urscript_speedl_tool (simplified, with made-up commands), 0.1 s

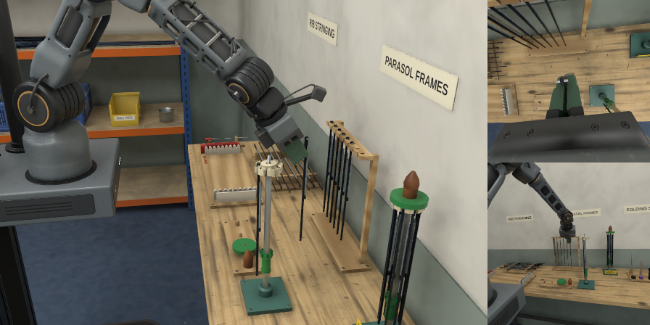R 111 385 904, 53 84 12, 24 -1 -97, 2. Camera 654, 0 41 91, 100 0 0

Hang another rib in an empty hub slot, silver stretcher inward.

speedl(in_tool([-0.195, -0.013, -0.144, 0.13, 0.01, -0.17]), a=5)
rq_move(255)
